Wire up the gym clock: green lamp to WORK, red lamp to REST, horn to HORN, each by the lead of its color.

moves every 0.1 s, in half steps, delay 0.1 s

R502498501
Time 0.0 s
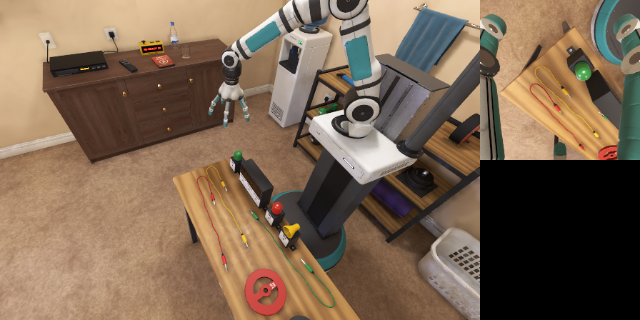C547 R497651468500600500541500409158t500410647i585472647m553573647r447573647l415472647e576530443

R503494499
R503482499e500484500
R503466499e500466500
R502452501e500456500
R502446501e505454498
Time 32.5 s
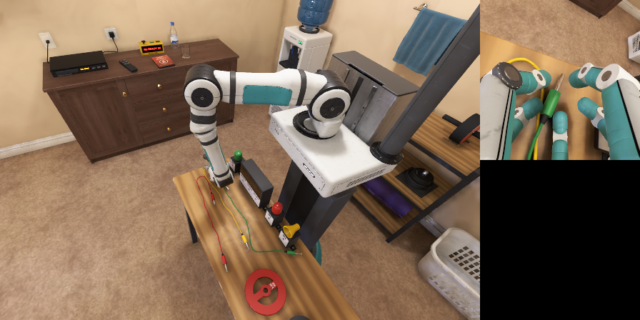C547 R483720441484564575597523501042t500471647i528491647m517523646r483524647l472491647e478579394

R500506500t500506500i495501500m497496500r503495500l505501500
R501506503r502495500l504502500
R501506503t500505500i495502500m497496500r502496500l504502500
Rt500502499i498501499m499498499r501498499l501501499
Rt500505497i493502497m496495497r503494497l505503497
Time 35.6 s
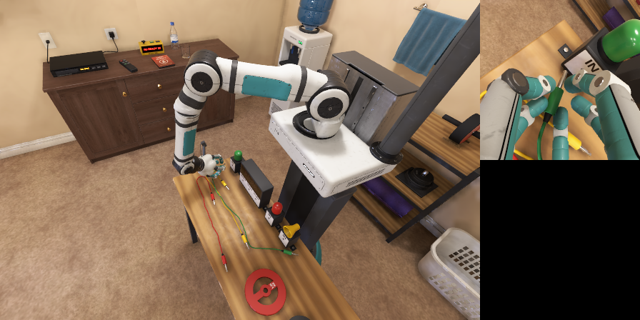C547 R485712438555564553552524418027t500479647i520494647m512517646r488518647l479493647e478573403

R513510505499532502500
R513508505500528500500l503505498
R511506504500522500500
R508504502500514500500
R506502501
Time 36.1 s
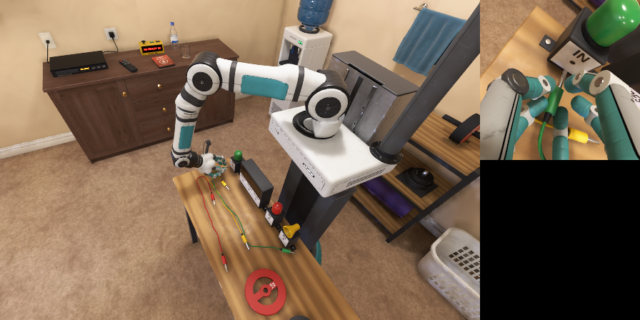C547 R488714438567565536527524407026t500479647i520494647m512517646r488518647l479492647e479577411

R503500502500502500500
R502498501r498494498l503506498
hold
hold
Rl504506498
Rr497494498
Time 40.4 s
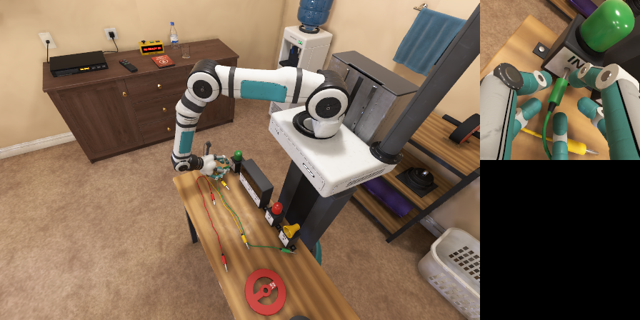C547 R490715439572557540531526408040t500474647i526491647m516522647r483524647l472491647e478582410

R498502499t500511500i489504500m493491500r507491500l511503500
R502502501t500506500i494502500m493491500r507491500l511503500
Rt500506500i494502500m496495500r504495500l506502500
R503500499i495501499m497496499r504495499l506502499
Rt500504498i494502497m497495497r504495497l506502497
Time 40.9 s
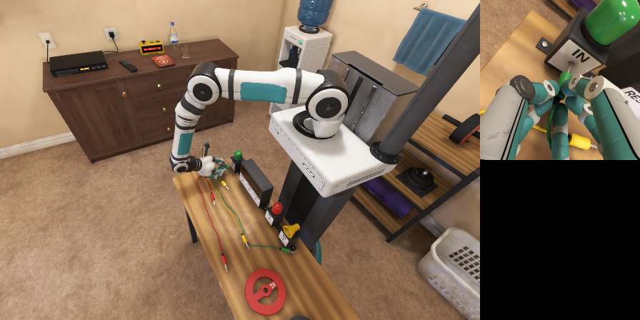C547 R489716438572557539530525408013t500486647i514495647m508511647r491513647l485495647e478584409

R504500500t500509494i487504492m492489492r508488492l514505492
R503500502t500501500i499500500m500499500r501497500l503501500
R505500503t500501500i499500500m499499499r501497499l502501499
R507500504t500505497i493503496m495493495r505492495l508503495
R507502504t500511494i485505491m490487491r510486490l516506490
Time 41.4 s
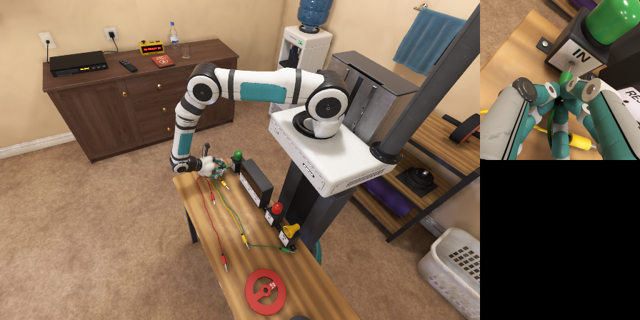C547 R490717438572557540530525408009t500488646i511496646m507509646r492512647l487495647e478584409

R507502504t500510495i487504492m492489492r508487491l514505492
R510500506t500509495
R515498506t500508496i489504494m493490494r507489493l512505493
R518498508t500507496i490503494m494491494r507490493l511504493
R520498509t500506497i491503495m495492495r506490494l510504494
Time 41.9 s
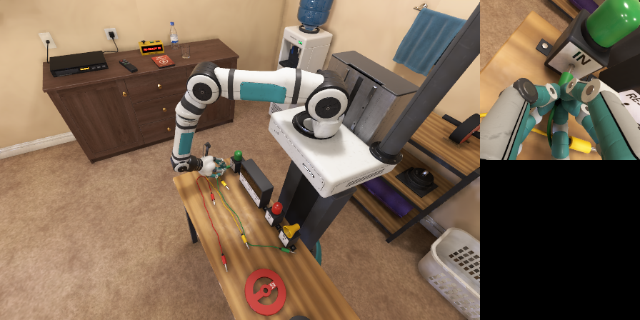C547 R491717439572557540530526408007t500489646i510497645m506509646r493511647l488495646e478584410

R517498510i492502496r506491495l509504495
R522500510t500505497i493502496m496493496r505492495
R526500510l508503495
R530500512t500504498i495501497m497493497r505492495l508503496
R532500513i494501497
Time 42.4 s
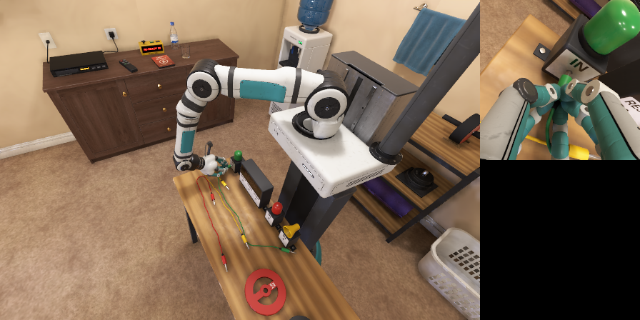C547 R492716441571558539530526408008t500490645i509498645m504510645r491512647l487495646e479583411

R533500514t500505497i493502496m496491495r508490494l511504494
R532500516
R525498512m497492495
Rt500504498i494501496r507490494l510504495
R525500512t500503499i495501497m498493497r506492495l509503496
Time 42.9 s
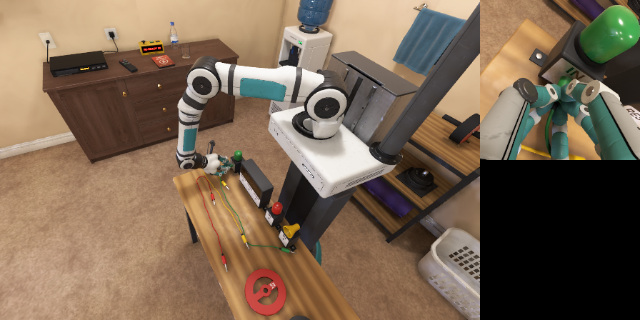C547 R495716442571559539530525408008t500490645i509498645m504510645r491512647l486495647e479581413

hold
Rr507491495
R523502508
R515500506
R506498501
R501498498t500503498m498493496l510503495
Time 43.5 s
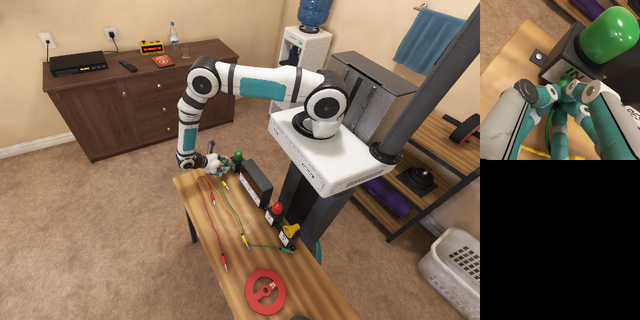C547 R495716442571559539530525408009t500491645i509498645m504510646r490513647l485496647e479581413

R498500499t500502499i496500498m498495497r505494497l507502497
R498498499t500501499i499500499m499499499r501499499l501501499
R498498499t500499500i500501500m499501500r499501500l499501500
R498498499i500500499m500501500l499501500
R497498498t500499500i501500500r499501500l499500500
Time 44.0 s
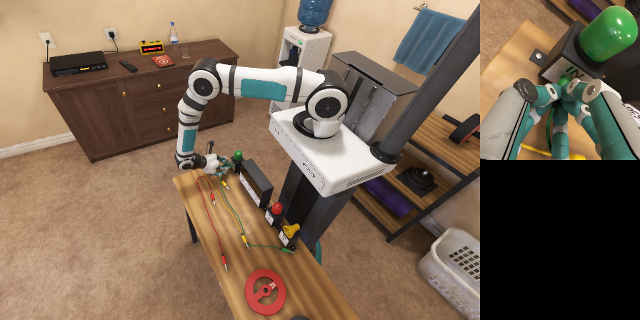C547 R494716442572557539530525408010t500490646i511498645m505511646r491514648l485494647e479582412

R497494498t500499500m500501500r499501500l498500500
R496490495t500496500i503499500m502503500r497503500l496499500
R494486494t500492500i507497500m506506499r496505499l493498499
R493484492499502502500t500488501i511495501m508508500r495507499l491497500
R501480482498506503500t500487501i513495502m509509501r494508500l490497500
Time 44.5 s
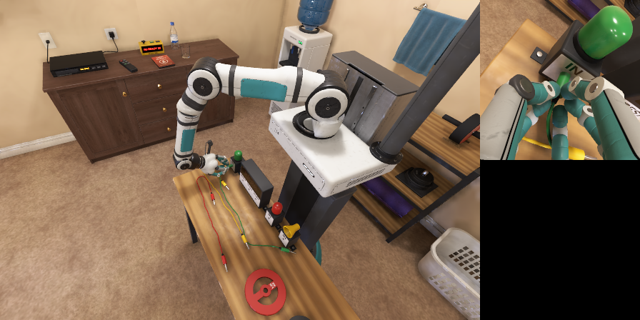C547 R493714440572557539530525408018t500485646i514497645m507514646r488517647l481494647e479581411

R512478467497510505500t500490501i510496501m507507501r496506500
R524476449497512505500r498503500l497499500
R535476435496514507500t500498500
R542480423496516507500
R546486416498516508500t500503500i498500500m499497500r502497500l503501500
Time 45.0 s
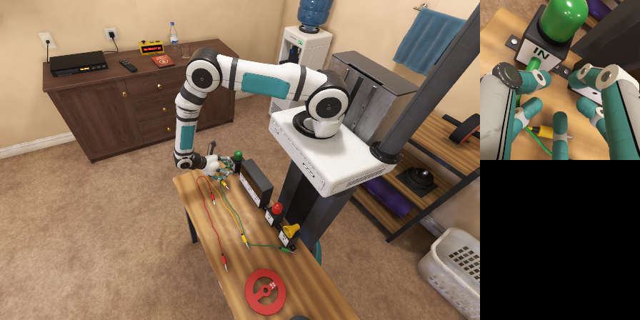C547 R497708429572562532521524405042t500471647i527492646m516523647r483524647l472491647e479572407

R549490413498516508500t500505500i496501500m497496500r503495500l505502500
R551492414497516505500t500505500i496501500l505502500
R551496414497514505500t500502499i498501499m498497499r502497499l503501499
R551500414496514507500t500508497i490503496m493491495r507491495l511503495
R551502414496514507500t500501500i499500500m500499500r501499500l501500500
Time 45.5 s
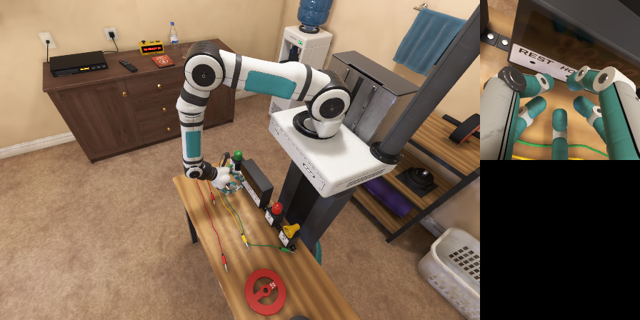C547 R509706406572567521506524403032t500476646i524492646m514519647r486520647l477493647e480564393

R551502414497514505500t500502499i497501499m498497499r502497499l504501499
R551504414497514505500t500497501i503499502m503504502r498503502l496499502
R553506415498514508500t500498501
R553508415498514508500
R553510415497514505500
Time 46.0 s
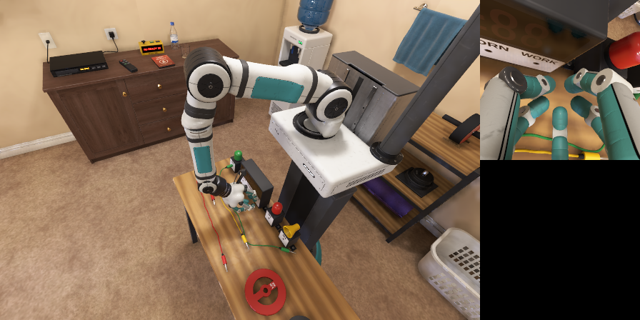C547 R523707382569571512493523403028t500478646i521493646m513517646r487517646l480493646e483561375

R552512417497514505500
R552512417498514508500
R552516417498516508500
R550518420498516508500
R545520429498516508500
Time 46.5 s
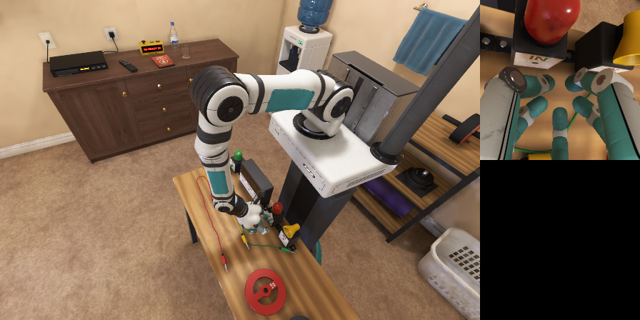C547 R537711358565576503479521404030t500477646i522493646m513519646r487518646l478493646e492562354

R536520440498516508500
R526518458497514505500
R517514475498510503500
R507508488
hold
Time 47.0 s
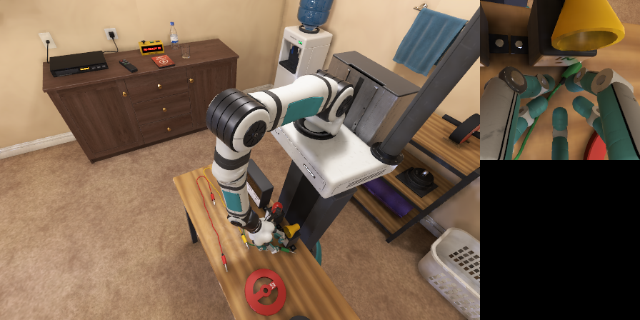C547 R546716344560580495467520408030t500477646i522493646m514519646r487518646l478493646e501565341

hold
R501498503
hold
hold
R501498503
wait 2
R502508505
R504516509
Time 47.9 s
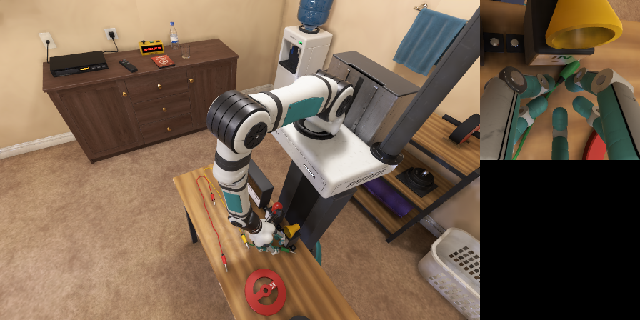C547 R546717343560580494466519408030t500477646i522493646m514519646r487518646l478493646e501565340

R502520508
R500520504t500502500i499500500m499499500r501499500l501500500
R501518503t500505500i496501500m497497500r503496500l504501500
R501512503
R500508500t500505500i496502500m497496500r503496500l505501500
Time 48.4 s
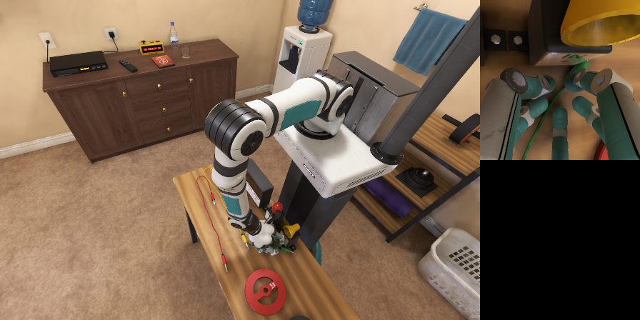C547 R546722344560580495466519408027t500479647i521493646m513518646r488517647l479493646e500571340

Rt500505500i496502500m498496500r503496500l505502500
R501502503t500505500i496502500m498496500r503496500l504502500
R501504503t500505500i495501500m497496500r503496500l505502500
Rt500505500i495501500m497496500r503496500l505502500
R501502503t500503500i495501500m497496500
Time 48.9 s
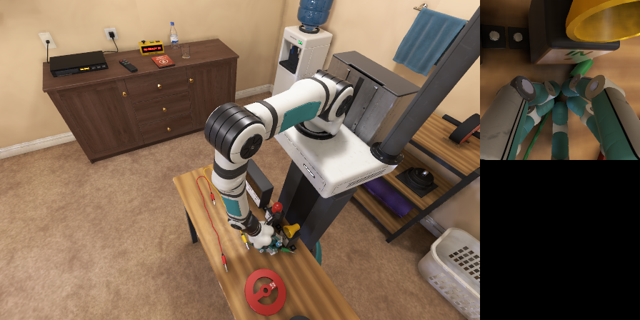C547 R546723344560580495466519408012t500487647i515496647m509512647r493511647l487495646e500572340

Rt500503499i496501498m497496498r502496498l504502498
R502502501t500507496i491503495m494492495r505491495l509503495
Rt500501499i498501499m498498499r500497499l502501499
R501500503l502502500
R495500504
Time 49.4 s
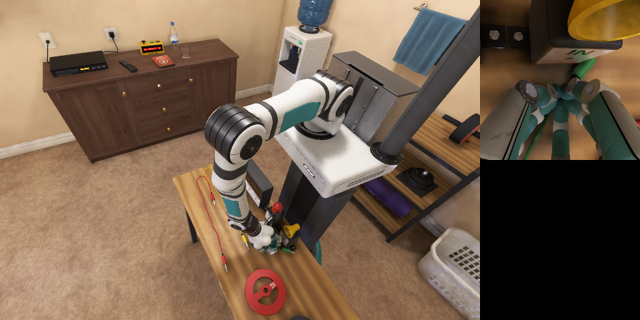C547 R546724344560580495466519408006t500489647i511496646m507509647r495509647l490496646e500573340

R487500506i498501500
R476500509
R467500513r499496499
R459500516m498498499l502503499
R456500516t500502500
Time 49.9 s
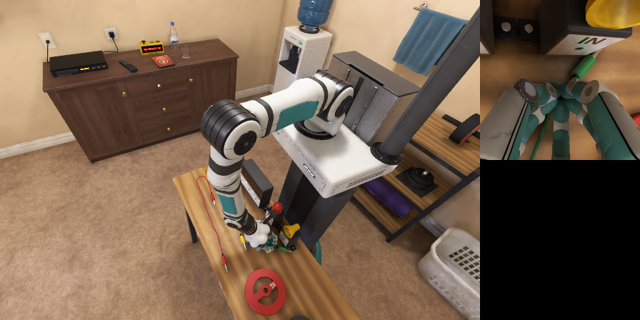C547 R542724346560580494466519408008t500488647i512496648m508510647r495510647l490496647e496572344

R460500514r498495499
R465500512
R475500511r498495498
R484500507r498494498
Rl503504498
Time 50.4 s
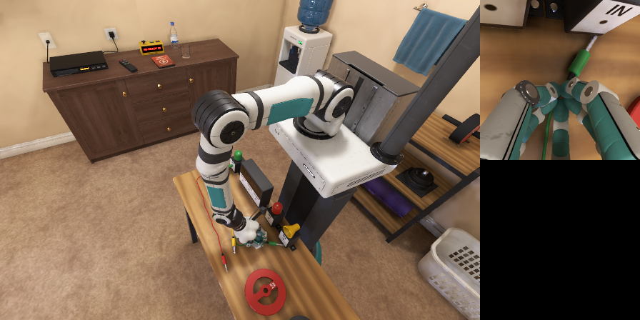C547 R532724349560580494466519408007t500489648i512496648m508510648r494510647l490496647e491572351

hold
hold
Rr498493497
R496500502
R490500501
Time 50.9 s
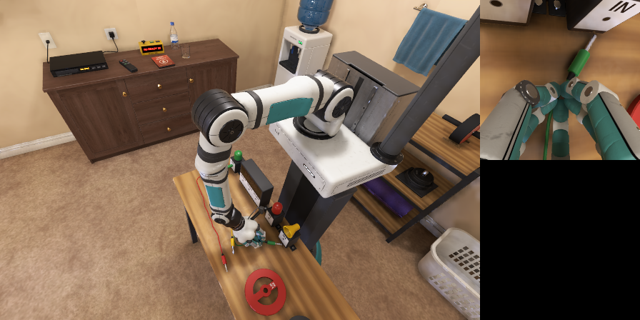C547 R531724349560580495466519408007t500489648i512496648m508510648r494509647l490496647e491572352

R487500499l504505497
R488500498r499493497
R492500498t500498499i501500499m500501499r497495497l501504497
R496498500t500495499i504499499m502504499r494499497l496503497
R499496502t500492499i507498499m504507499r491503497l492501497
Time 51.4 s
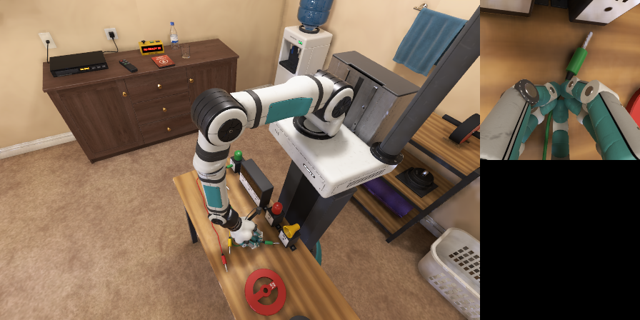C547 R528724349560580495466519408009t500488647i512496647m508510647r494509646l489496646e491572352

R501494503t500489500i510497500m506508500r489507498l488500498
R501492503t500489500i511496500m507509500r488510499l485497499
R501488503t500490500i510497500m506508500r488512500l484496500
R503484502t500494500r491511501l487495501
R506480501499502497500r494509501l495497502
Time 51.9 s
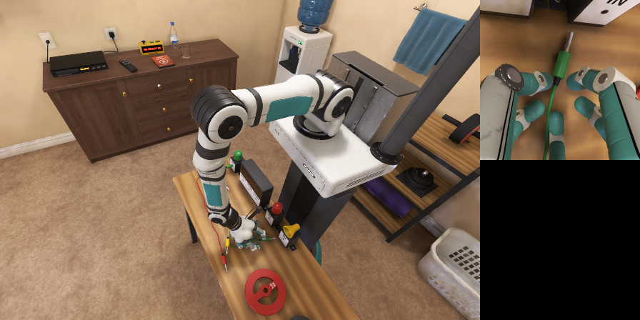C547 R528722349560580494466519408040t500473647i525492646m516521646r479521644l471493644e491570353

R516478500498502492500i502499500r503502502l502498502
R531476497497504485500r506499502l505499502
R543480497497504480500r506497502l504500501
R548486497497504477500
R543490497497504480500
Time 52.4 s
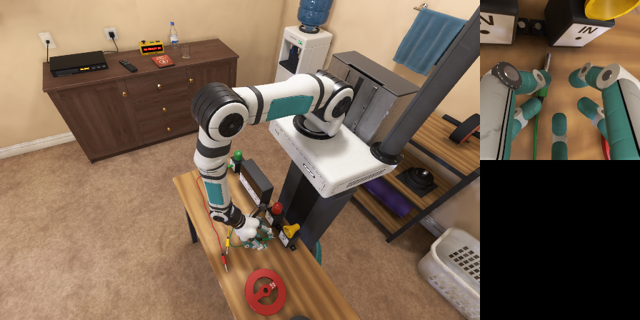C547 R536716348569572491466522408043t500471647i528491646m517523646r482524646l471491646e491569353

R533494498497504485500
R521496500497502489500r501500500
hold
hold
hold
R497502505500490500500
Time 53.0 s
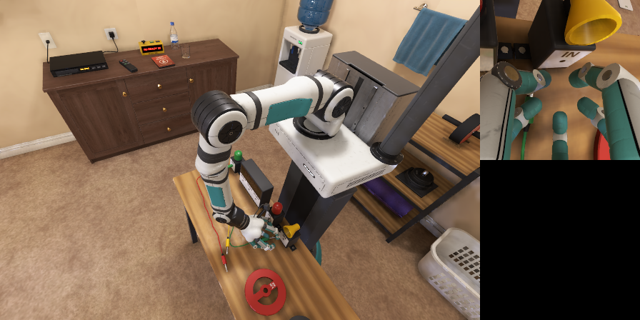C547 R542715347576564489466524409042t500471647i528491646m517523646r483524647l472491646e491573352

R493502508500480500500
R491502511500474500500
R490504513500470500500
R491510516500468500500
R492516514500472500500
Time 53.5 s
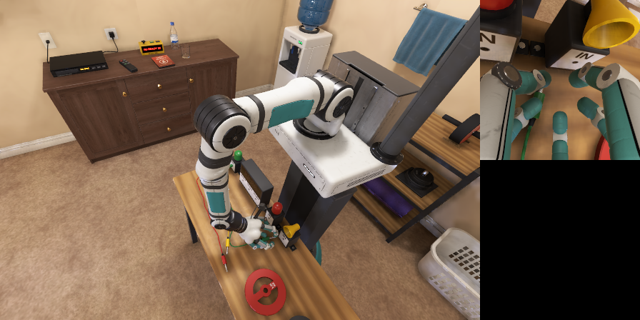C547 R540716349577564503484524404042t500471647i528491646m517523646r483524647l472491646e493574348

R495520509500482500500
R497520505499492502500
R500516504499496502500
R501510503t500502500i499500500m499499500r501499500l501500500
R502506501t500505500i496501500m497497500r502496500l503502500
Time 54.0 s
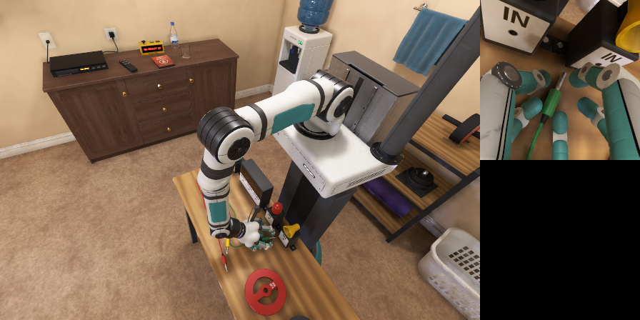C547 R539721351575564514498523403042t500471647i528491646m517523646r484523646l474491646e495579345

R503506502t500505500l502502501
R503506502t500505500i496502500m497497500r501496500l502503501
R503506502i495502500m498496500r500497501l502503501
R503504502t500503499i496501499m498497499r500497499l501503499
Rt500505498i494502497m497495497r501495498l503504498
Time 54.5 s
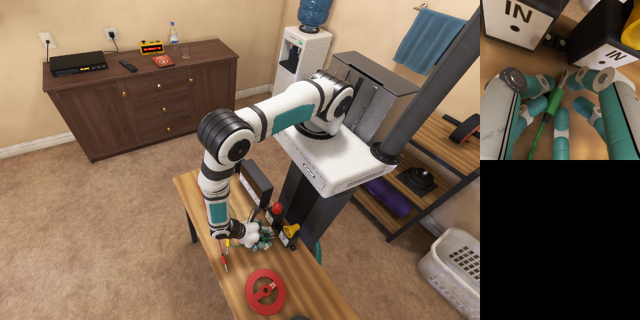C547 R538722351575565514498523403029t500477647i523493647m514519646r489519646l480491646e495579345

Ri495502497m497495497r501495498l503504498
hold
Rm499498500
Ri499500500
Rt500496502i504499503m502504503r495501502l496502502
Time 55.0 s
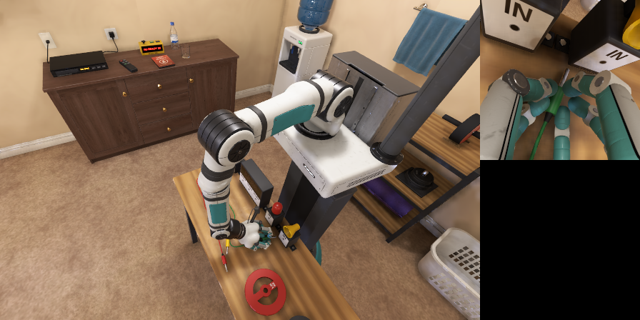C547 R538722351575565514498523403020t500482645i517495644m510514644r491517645l483491645e495580345

R500490504l495503503
R497480510500498500500i503499502r494501502
R489470519500494500500r496499501l497503501
R479462529500490500500
R465460545501488498500l500502500
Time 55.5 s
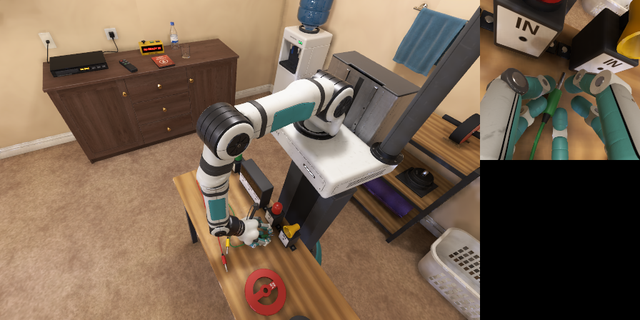C547 R537718354574565517501524403029t500478647i520494646m512517646r486519648l477493648e494576346

R455464559501486498500r500497499l501502499
R448476567500486500500l502502499
R448486572500486500500r501496499l503502498
R450496573500484500500l503502498
R456504574502484501500r501496498l504502498
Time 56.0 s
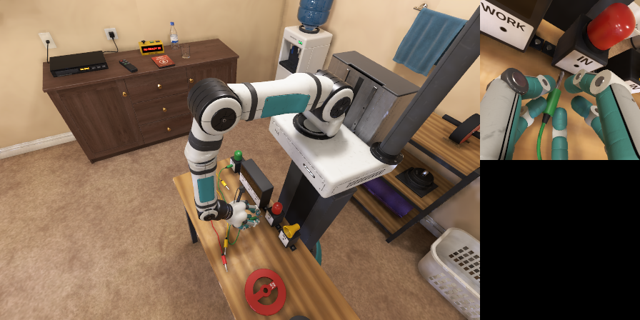C547 R524711371572564525513523404029t500478647i520494646m512517646r486519648l477493647e488569358

R467510571502486501500
R476514562500486500500
R489514547500488500500r500496499l503503499
R500514532502490501500l504503499
R505508516r500496499
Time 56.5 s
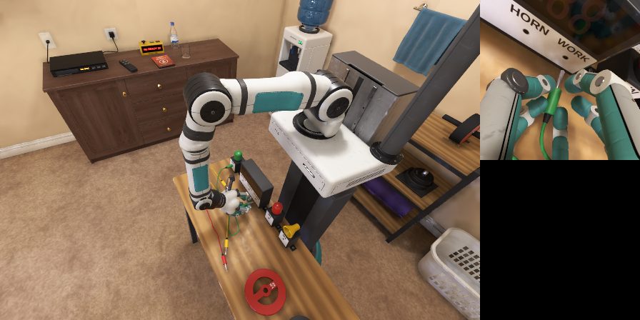C547 R517714387569564534525523406028t500478647i520494646m512517646r487518647l479493647e483572369

hold
Rl503504498
hold
R501500503
hold
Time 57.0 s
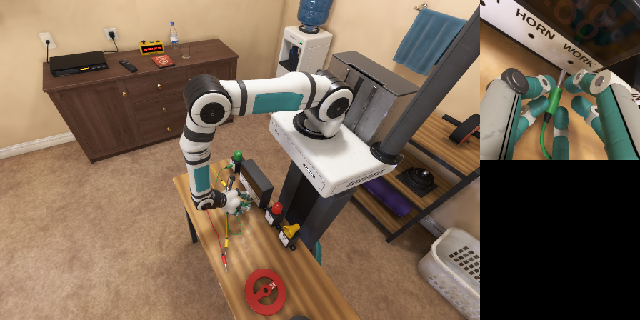C547 R517715388568564535526524406027t500478647i520494646m512517646r488518647l480493647e483573369

Rr499495498
Rr498495498
Rl502504498
hold
hold
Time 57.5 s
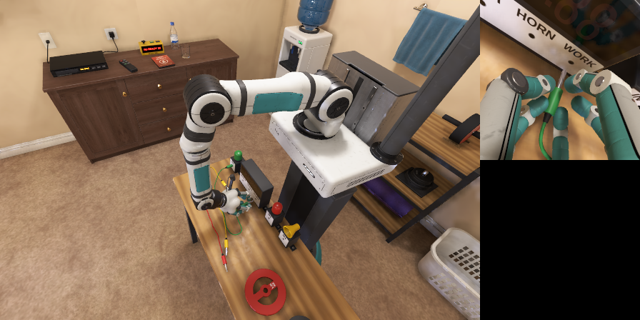C547 R517715388568564535526524406027t500478647i520494646m512517646r488518646l480493646e483573369

Rl502505499
Rr498495499
R502498501
R502496504501502498500
R504494505502502497500
